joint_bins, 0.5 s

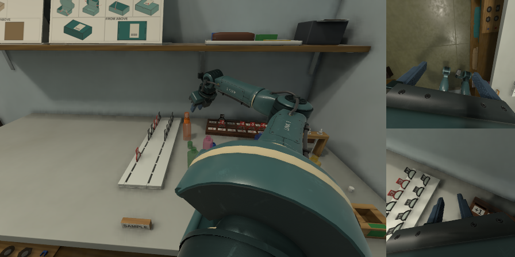R joints 89 104 -82 76 -99 60 6, 344 -775 103, 48 -38 -79, -56 -83 6, 32. L joints 129 25 -114 69 124 -98 39, 520 169 247, 0 0 -100, 0 -100 0, 110. Torso joints 252. Base. Head -67 29. Camera 65 -84 407, 34 -80 -49, -92 -39 0

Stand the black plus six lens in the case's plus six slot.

129 86 138 74 162 159 36 75 128 128 128 128 128 128 128 255 128 128 128 128 128 128
